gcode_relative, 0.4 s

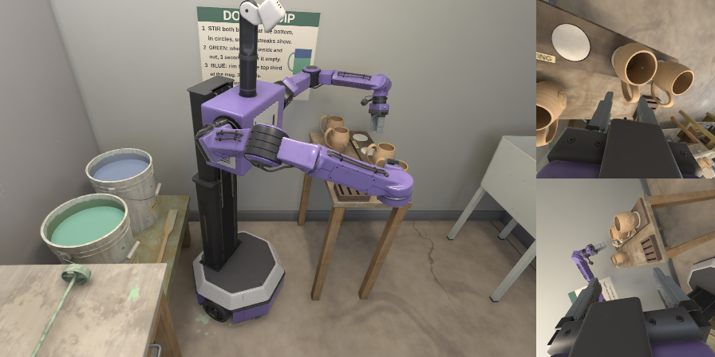R 586 -59 1092, -13 88 -45, 6 -45 -89, 94. L 484 495 990, 21 -26 -94, 59 -74 33, 44. Base. Camera 573 -911 1629, -34 73 -60, 89 45 5

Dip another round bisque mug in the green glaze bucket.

T2 G91 G1 X-84.3 Y34.2 Z-12.5 A0.2 B0.0 C5.2 S44.1
